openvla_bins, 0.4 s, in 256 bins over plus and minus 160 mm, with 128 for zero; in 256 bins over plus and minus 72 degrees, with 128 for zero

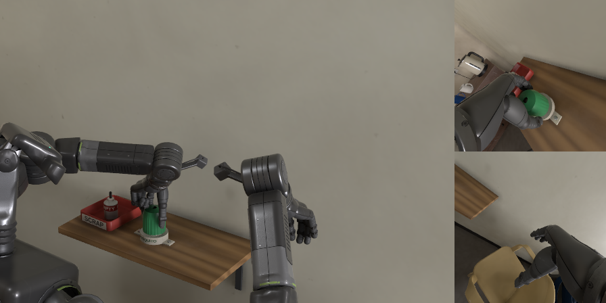R 103 187 1472, -4 92 38, 56 -30 78, 96, tips 15 -12 123, 21 106 124, 4 106 125, -13 107 122, -28 104 102. L -186 165 1928, -3 92 39, 51 35 -79, 66, tips 16 -6 125, 24 -87 126, 7 -87 126, -10 -40 66, -21 -39 60. Base. Camera 962, 4 -92 -38

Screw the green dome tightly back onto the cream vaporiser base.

128 128 128 128 128 128 255 128 128 128 128 128 128 128 128 128 128 128 128 128 128 128 129 128 127 129 95 114 176 128 128 128 128 128 128 128 128 128 128 128 128 128 128 128 128 128 128
